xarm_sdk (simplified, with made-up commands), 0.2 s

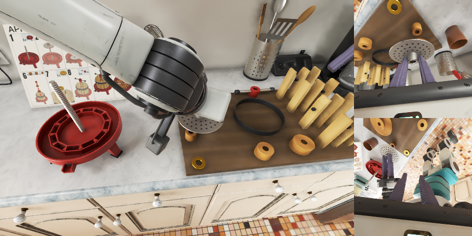R 356 -243 334, -11 53 -84, -83 -52 -22, 34. L 458 -58 167, 61 -28 -75, 41 91 0, 29. Base. Head 1 46. Camera 151 1 456, 69 1 -73, 1 -100 0
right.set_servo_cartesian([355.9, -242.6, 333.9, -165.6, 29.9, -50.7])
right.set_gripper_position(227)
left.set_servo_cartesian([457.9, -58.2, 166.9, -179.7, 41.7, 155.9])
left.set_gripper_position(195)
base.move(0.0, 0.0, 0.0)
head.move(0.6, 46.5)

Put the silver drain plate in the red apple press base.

right.set_servo_cartesian([373.8, -237.1, 320.9, -171.7, 41.9, -73.4])
left.set_servo_cartesian([462.0, 4.5, 203.7, -179.9, 42.0, 170.9])
left.set_gripper_position(2)
head.move(0.5, 46.3)
